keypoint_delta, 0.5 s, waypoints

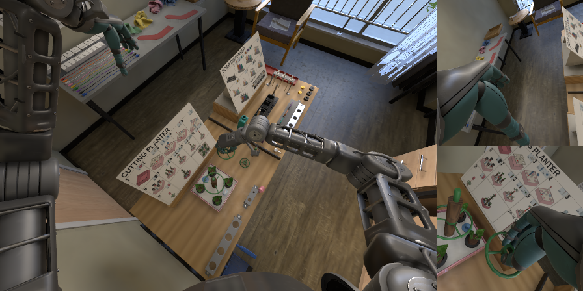R 34 643 260, 0 100 0, -100 0 9, 14, tips 15 29 124, 24 57 126, 7 61 125, -10 42 57. L -270 294 421, 0 100 0, -1 0 -100, 96, tips 15 12 123, 21 -106 124, 4 -106 125, -13 -107 122. Base. Head -10 66. Camera 894, 0 91 41, 100 0 0

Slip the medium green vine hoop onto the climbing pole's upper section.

R460456408486501502515501499t502517495i498490496m500491496r500501499 L500500500 B500500500 E501500
